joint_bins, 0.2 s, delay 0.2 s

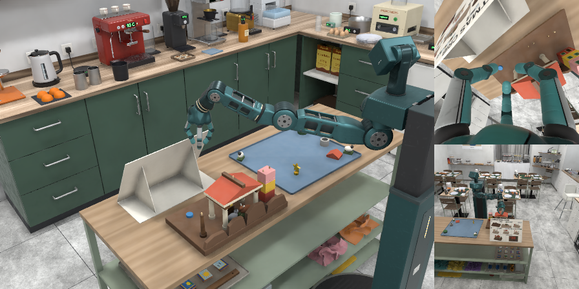R joints -45 95 24 -14 -77 -160, 570 451 293, 5 6 -100, -92 -39 -7, 36, tips 0 -27 153, 23 13 152, -23 13 153. Torso joints 540. Base. Camera -636 1324 1111, 68 -54 -49, -64 -77 -4

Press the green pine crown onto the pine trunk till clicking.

146 128 130 130 126 126 82 128 127 128 129 128 128 127 128 128 128 128 128 128
